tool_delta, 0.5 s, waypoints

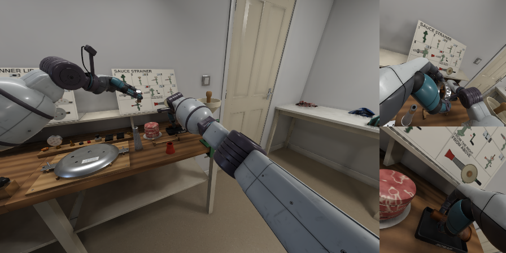R -120 340 844, 5 97 23, -30 -21 93, 24, tips 21 35 153, 29 78 154, 5 80 154. L -244 96 602, 78 51 37, 42 0 -91, 52, tips 21 -20 153, 30 -94 155, 6 -93 154. Base. Head -4 23. Camera 1265, 0 39 92, 100 0 0

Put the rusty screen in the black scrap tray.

R503495527499499501485t502525492i500483494m501491496 L500500500500500500485t501489499i500508499m500503499
